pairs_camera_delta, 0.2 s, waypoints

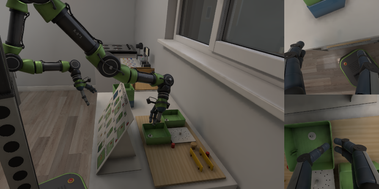R 63 155 1037, -34 88 34, -18 -41 89, 10, tips 0 -14 145, 12 14 146, -12 14 146. L -356 17 1292, 48 74 47, -8 57 -81, 126, tips 0 75 145, 12 -74 147, -12 -74 147. Base. Camera 1513, 5 -91 -41

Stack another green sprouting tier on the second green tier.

R: position x=-5 y=+14 z=+6 rotation rx=+0.1 ry=+0.1 rz=-0.2 grip=-8 thumb thumb_x=+0 thumb_y=+5 thumb_z=+0 index index_x=+0 index_y=-4 index_z=+0 middle middle_x=+0 middle_y=-4 middle_z=+0 | L: position x=+0 y=+0 z=+0 | base forward=+0 left=+0 turn_left=+0.0
